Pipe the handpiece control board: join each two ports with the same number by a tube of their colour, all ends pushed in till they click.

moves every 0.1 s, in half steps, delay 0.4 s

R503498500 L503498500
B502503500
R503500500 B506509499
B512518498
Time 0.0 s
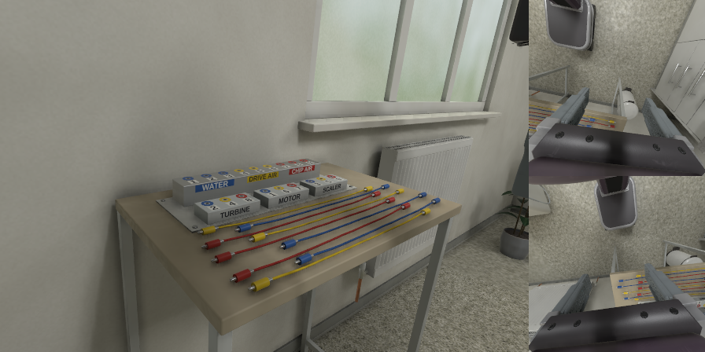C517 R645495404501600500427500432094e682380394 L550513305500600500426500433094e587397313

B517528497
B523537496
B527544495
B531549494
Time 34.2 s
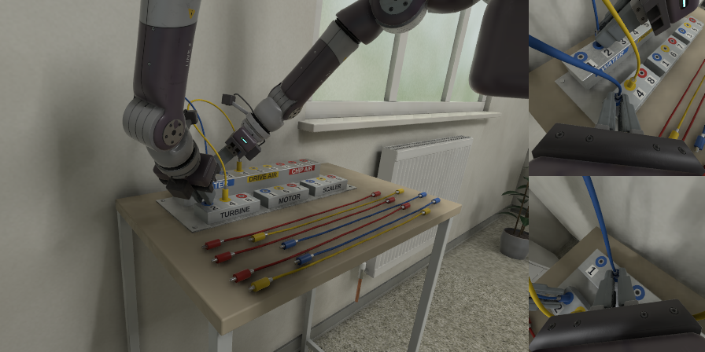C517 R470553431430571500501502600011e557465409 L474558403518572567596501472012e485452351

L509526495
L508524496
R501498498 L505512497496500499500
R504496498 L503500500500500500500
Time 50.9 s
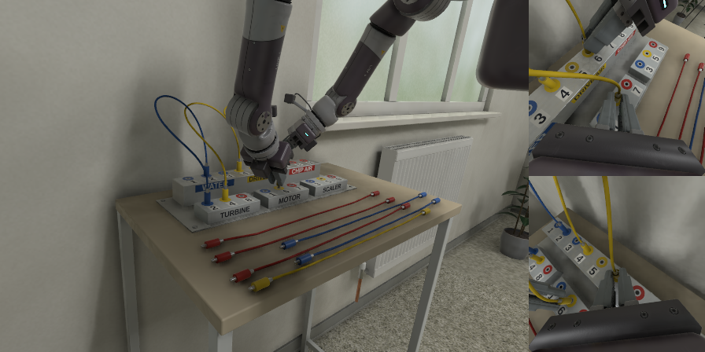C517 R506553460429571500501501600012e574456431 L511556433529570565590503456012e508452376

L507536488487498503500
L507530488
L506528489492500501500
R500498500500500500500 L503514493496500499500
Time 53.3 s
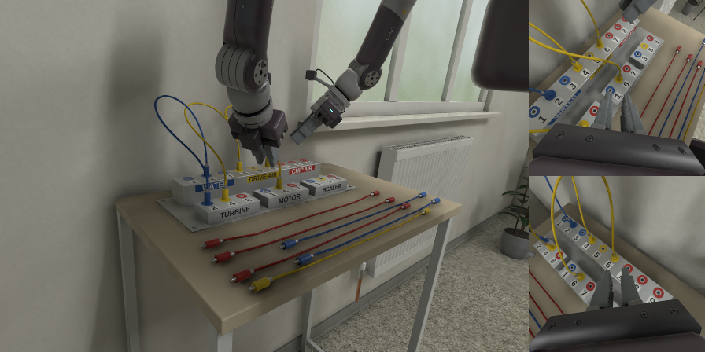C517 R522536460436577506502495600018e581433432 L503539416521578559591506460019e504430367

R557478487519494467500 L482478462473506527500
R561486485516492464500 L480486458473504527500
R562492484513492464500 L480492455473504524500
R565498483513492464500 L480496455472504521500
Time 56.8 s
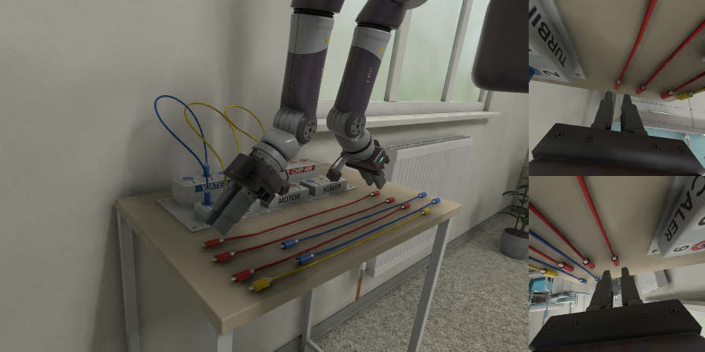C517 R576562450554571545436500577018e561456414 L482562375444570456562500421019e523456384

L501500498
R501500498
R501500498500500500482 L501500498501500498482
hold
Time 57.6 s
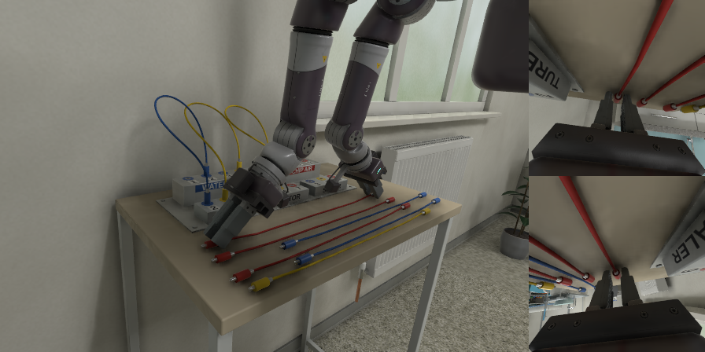C517 R576567450555571545436500577014e561460414 L482567376444571457560500420013e523459383

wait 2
R501484498501504506500 L501486498504496498500
R501468498500506510500 L503468497510490498500
R503446500501512514500 L503444497518482497500
R504432498503516518500 L504430495521474496500
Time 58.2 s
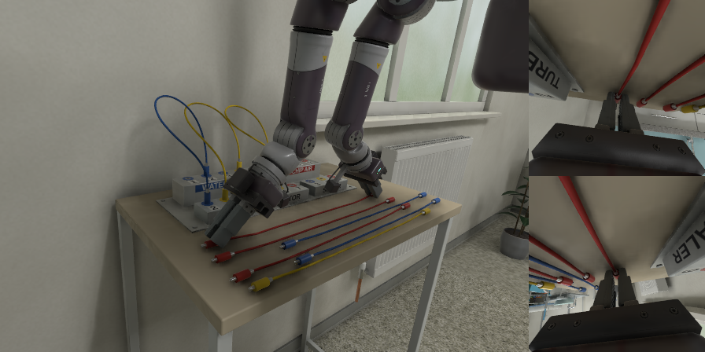C517 R576567450555571545436500577011e561460414 L482567376444571457560500420012e523460383

R505430497502520523500 L504428495524472496500
R505436497502520523500 L502434494525472495500
R504442498502520523500 L504442495527472496500
R503448497502520523500 L503446497527470496500
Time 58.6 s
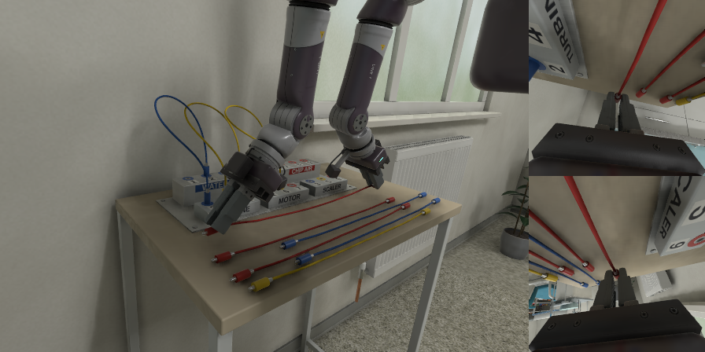C517 R576557450550576542443493582011e563446415 L482556376450577460570508429012e520446382

R503452497503522525500 L504450498527470496500
R501452496503522525500 L506452499527472496500
R501454496501520527500 L510454500527474496500
R499456494501520527500 L512454504527474496500
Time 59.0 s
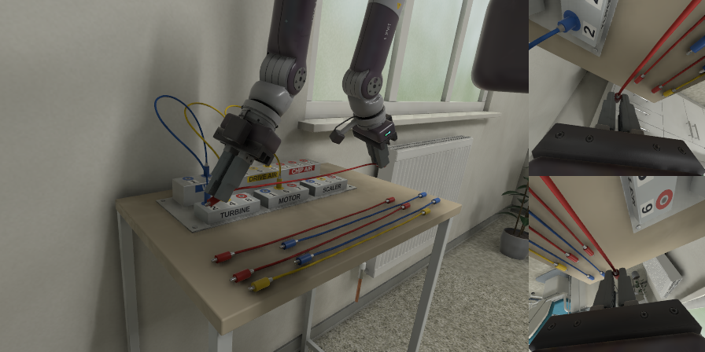C517 R576546450542583537455483588011e567433417 L483545375459585466581517445012e518432377

R495456491500520528500 L518456509528476494500
R488456490500520528500 L525458517531478494500
R482460491499518530500 L533460526532480492500
R472464493498518532500 L538464536532482492500
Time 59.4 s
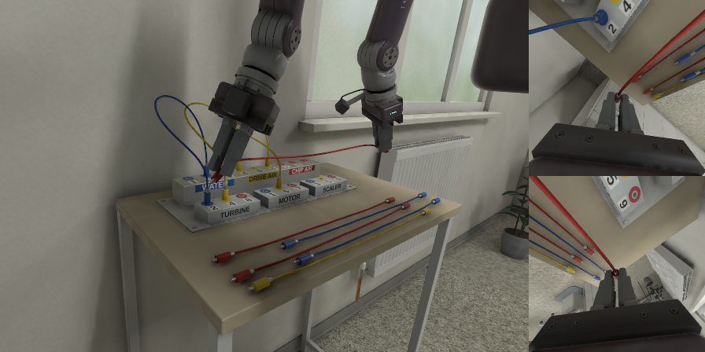C517 R576535449529590532477474594011e576416416 L485534376469593478592524470012e517415368

R461466497498516534500 L542468547533486491500
R452468502497514536500 L546472558534492489500
R441474506495510537500 L551476570534496489500
R432478511495508537500 L555482578534498489500
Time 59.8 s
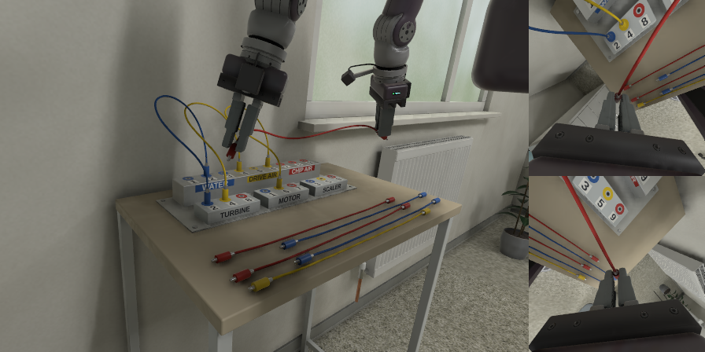C517 R571526447512595528497472596011e583406414 L491525382476597496597524490012e520405362

R422484520495506537500 L556490587536502488500
R416490524495502537500 L555496591536504488500
R411498528495498537500 L554502595533506488500e515528520
R405504531495496537500 L553510597533508488500e510534532
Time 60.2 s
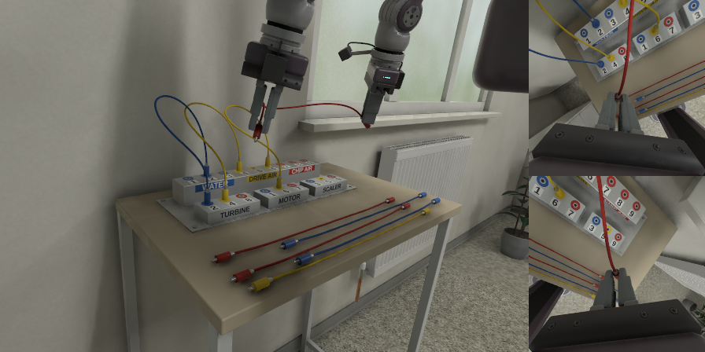C517 R561521448491596526511475596011e586402413 L500520394481597517598519499012e525401360

R406512537494494536500 L548520596534508489500e506550533
R409522539494492536500e487532528 L544530592536508491500e505566532
R416534540493490538500 L536544583535506492500
R424548539493488538500 L527556571532504492500
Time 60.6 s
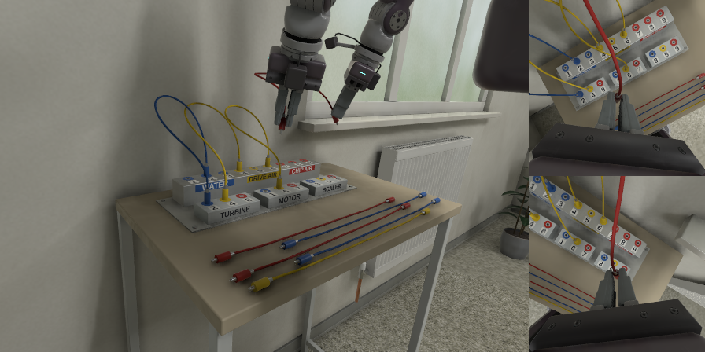C517 R542520453466592522518483597011e585405416 L511520414490591540599510500012e530404362

R444562534495490532500 L515572551526502493500
R460572527495492525500 L506584531519498495500
R479574516496494517500 L501586514513498497500
R493568505 L502580501
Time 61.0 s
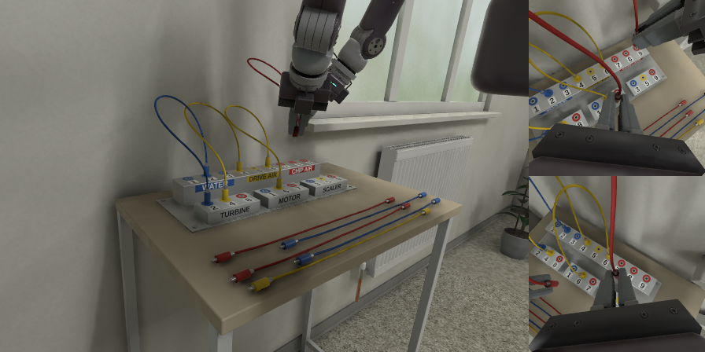C517 R523526462442581514515494599011e581417425 L519528433498579562600504498012e531417369

R500552500500500503500 L503560497
R503534497 L502540494500500500500
R503518497 L501520496
hold
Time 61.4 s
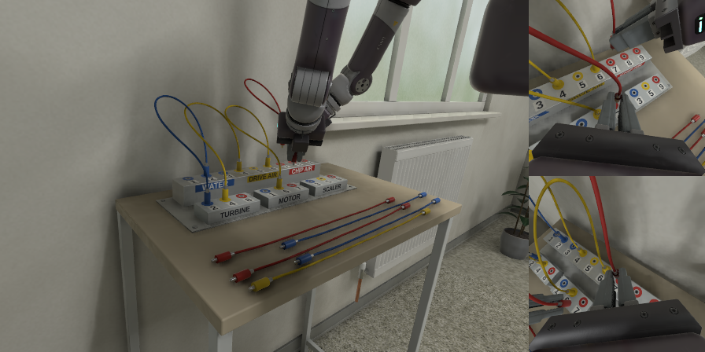C517 R515543467430571507510500599011e579443434 L520547440501571571600500499012e529441376

hold
hold
hold
hold
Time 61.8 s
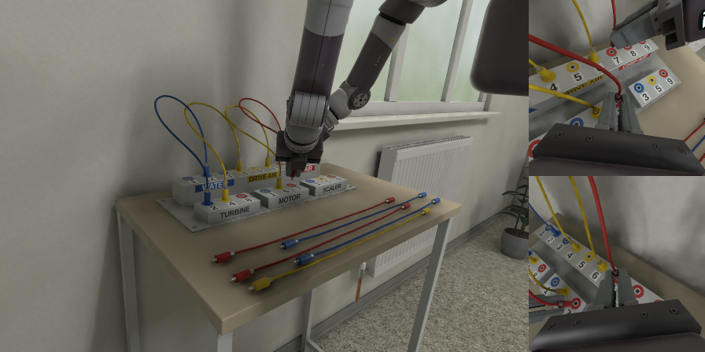C517 R515548467429570507510500599011e579448435 L520552440501571571600500499012e529447377

hold
hold
hold
hold
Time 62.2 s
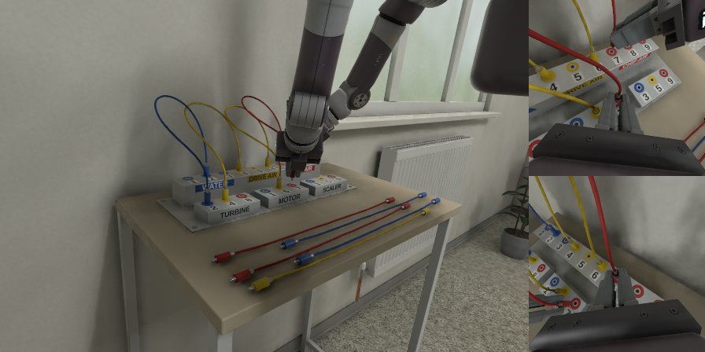C517 R515548467429571507510500599011e579448435 L520553440501571571600500499012e529447377

R500506497499500502500 L501506498503500500500
R498514496497500500500 L503516500504500501500
R500514497 L502516501
R500512497 L501514498
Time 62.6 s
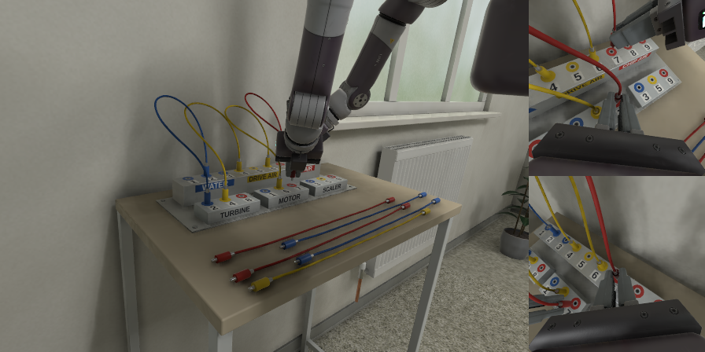C517 R515548467430571507510500599011e579448435 L520553440501571571600500499012e529447377

R503516497498500499500
R505522494498500496500 L500504500
R508534491498500493500
R510544488496500489500 L499506502
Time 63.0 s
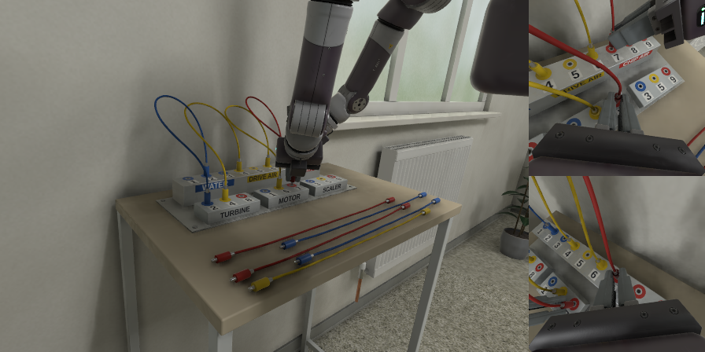C517 R515551467429571506510502599011e579450435 L520556440500570572600501499012e529450377

R510542488496500489500
R509532489 L499506502497500500500
R503518493498500496500 L500512497496500499500
R500504497497500500500 L502520491493500499500
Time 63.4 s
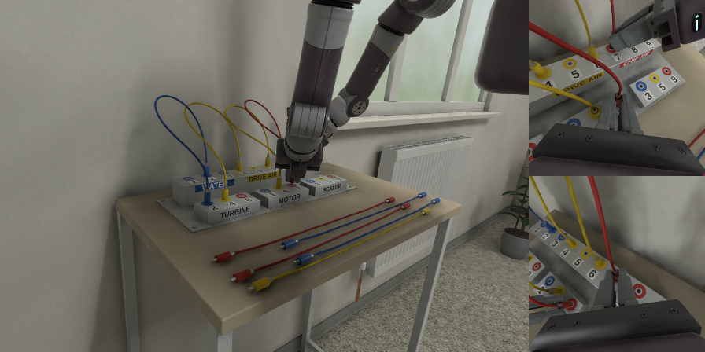C517 R515553467430571506510501599011e579454435 L520556440500569572600501499012e528452377

R497500500497498500500 L503532487490500500500
R497502500 L504542483486500499500
L504540483
R497500500 L504532485490500500500
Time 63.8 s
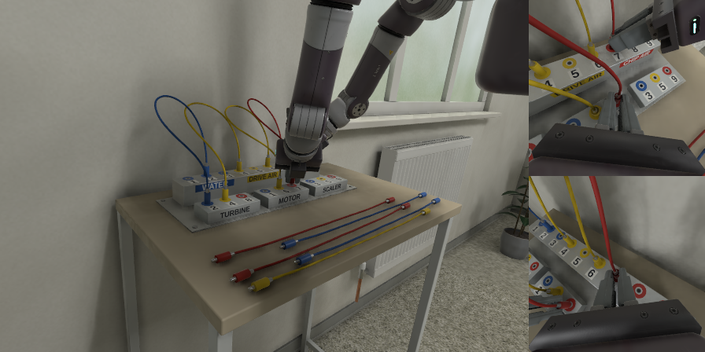C517 R515553467429570507511501599011e579454435 L520557440501569572600500498012e528452377

R498498499 L503514493496500499500
R500496497 L503500497498500499500
L501496498500500500500
hold
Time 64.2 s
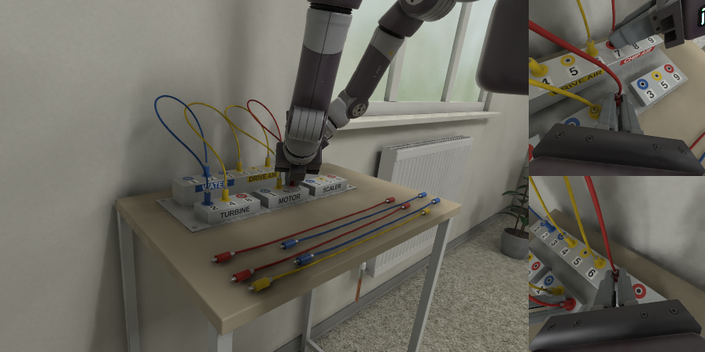C517 R515553467429570505510502600011e579454435 L520558440501570572600501498012e528453377

hold
R500496497502500501510 L501496498500500500510
R500496497502500501507 L501496498500500500507
hold
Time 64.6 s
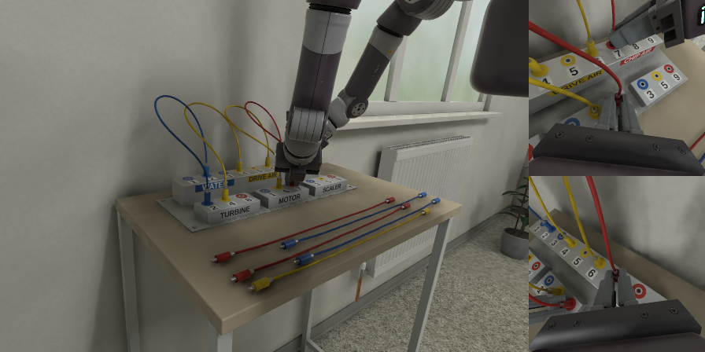C517 R515553467429570505510502599011e579453435 L520558440501570572600501498012e528453377

R501498496
R503496497 L501498496
R508490496 L500492490
R519482495 L501482480
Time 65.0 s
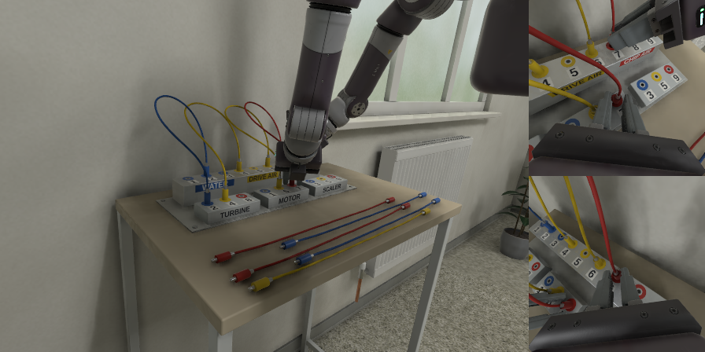C517 R514553467429570506510502600018e579453435 L520558440501570572600501498022e529452377

R539464493501500498500 L502464463
R555444493502500494500 L500448446496502502500
R569432491506502487500 L499442440488506506500
R574428488509502476500 L498444442481510508500
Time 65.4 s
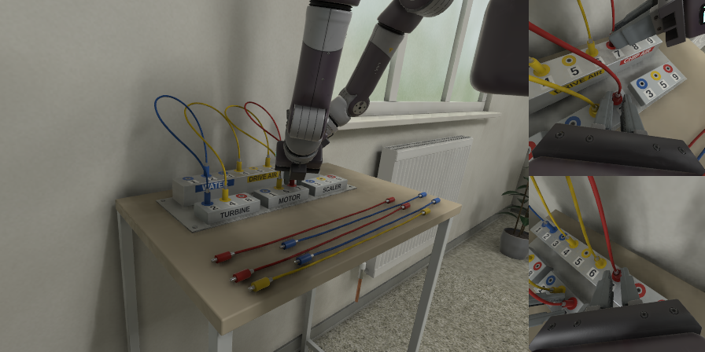C517 R516551467429570506510502599018e580450436 L520556439501570572600501498019e528450376

R571432488512500469500 L493444442474514510500
R565440486515498466500 L487444443471514513500
R560454479515496466500 L477442443472512516500
R557466471513494464500 L471444438471512517500
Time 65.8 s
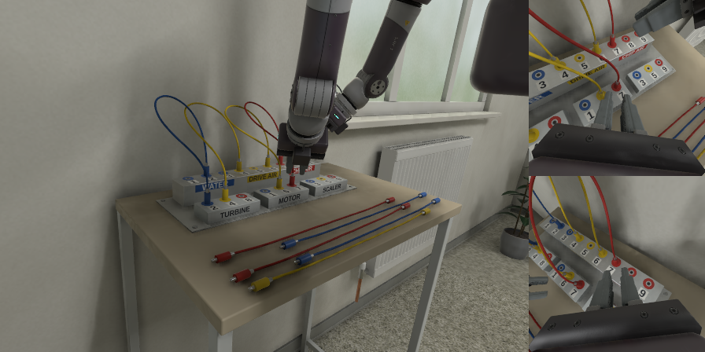C517 R528540466434575509511498599018e584437436 L520546428501574568600503496019e528439373

R556476466512492463500 L464450430471510517500
R560486464512490463500 L460458426471506517500
R561494462510490462500 L458468422468504518500
R563500461507490462500 L457478419468504518500
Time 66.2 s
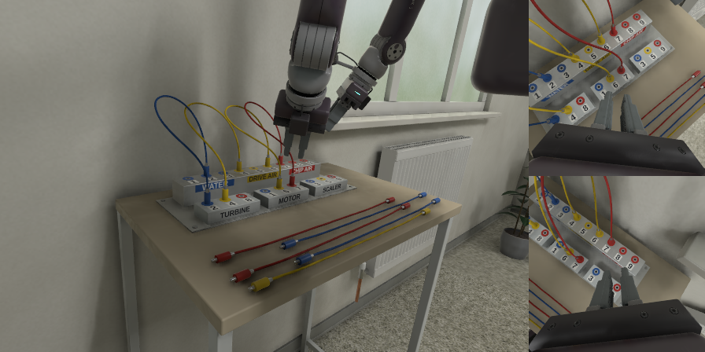C517 R543527462456588518506483598018e588414427 L516533414497587549598513483019e528417364

R563506464505490463500 L457488419467504515500
R563512464505490463500 L459494423466504514500
R559516465503488461500 L461502427466506514500
R556520466502486463500e480502499 L463508431466506514500e495512493
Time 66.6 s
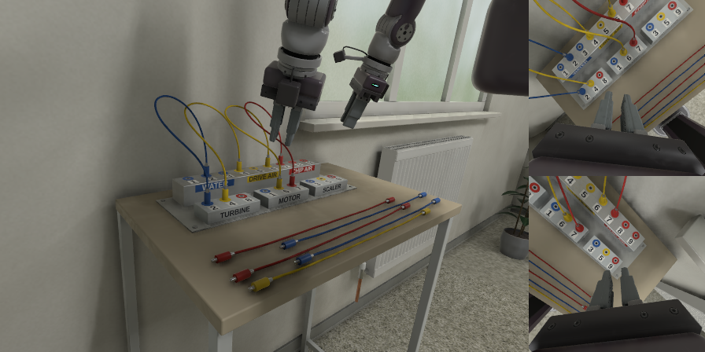C517 R554525456476594522495476597018e588408421 L508526400489594532595519477019e528409359

R552526468502486463500 L465516435464506512500e493522502
R547528471502486463500 L469520439463506511500
R541532474502486463500 L472526446464510509500
R536534478502486466500 L474532453466512511500
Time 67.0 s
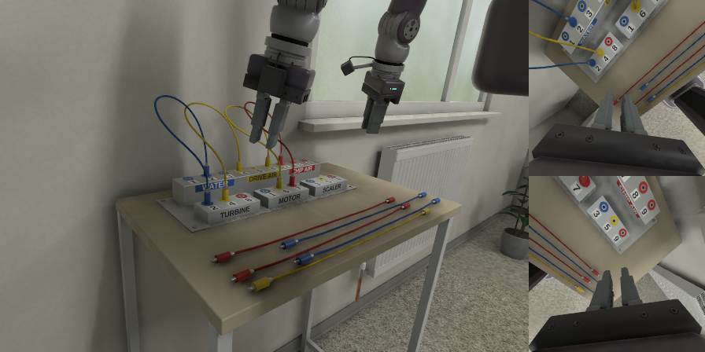C517 R569528448503597524478477595018e584407417 L498526383479598507592522467019e526407355

R531538481501484467500 L477538461466514511500
R525540485502484468500 L482540468466516511500
R520542488504484470500 L487544474467518509500
R515544491503484471500 L491548482468520510500
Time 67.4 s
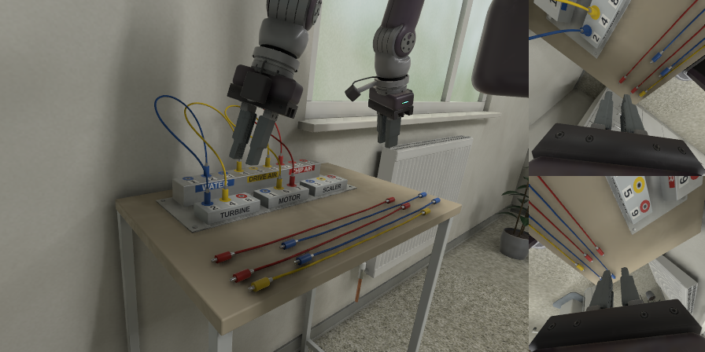C517 R577534443523593527464483592018e578412417 L493531372474595486588518457019e524411357

R508546493503484474500 L493552489470522512500
R505548497506486477500 L497554495471524510500
R503548500508486478500 L498556499473524511500
R500548500506486479500 L500556500476524511500
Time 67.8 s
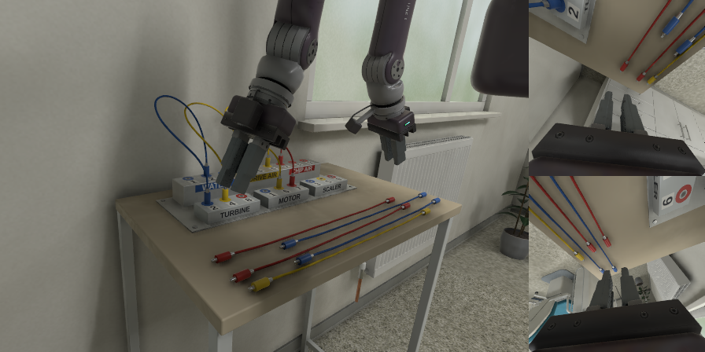C517 R582545441543584533449493586018e567428415 L489542366463586465580511441019e522427366

R500538497504490485500 L500544500482520509500
R500524497505494491500 L502530501489514507500
R501512498503496497500 L503514500
L501504498499502502500
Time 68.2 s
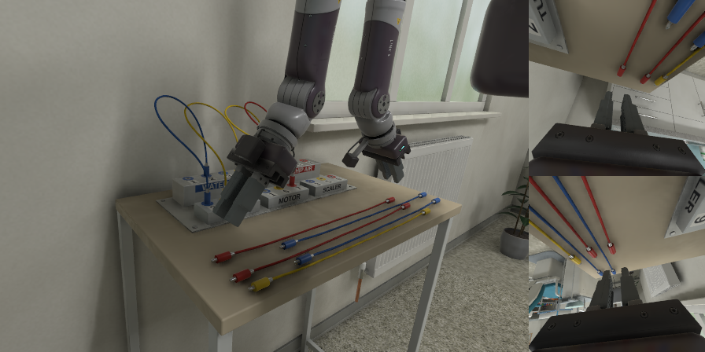C517 R582554441552575541440498580018e561440412 L488553365452576457570503428019e525440372

hold
R501498498
hold
hold
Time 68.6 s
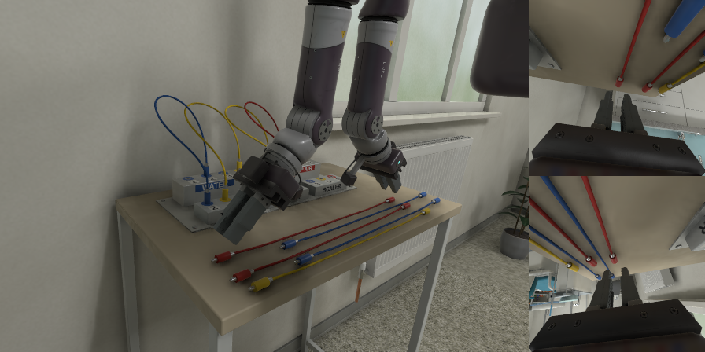C517 R582559440555571545437500577018e559450410 L488559365445571455563500423019e527451375

hold
R501508498 L503508500
R503520497 L504518501
R503528497 L503528503501502498500
R501530498 L503530503
R501524498 L503524500
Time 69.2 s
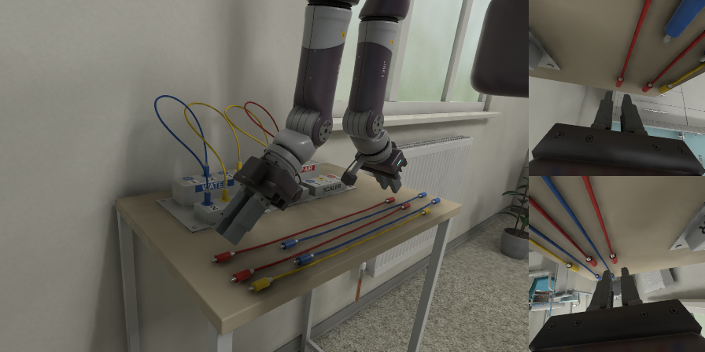C517 R582560440554571545437500577018e559450410 L488560365445571455563500423019e527452376

R501516498 L504516498
hold
L501500498
hold
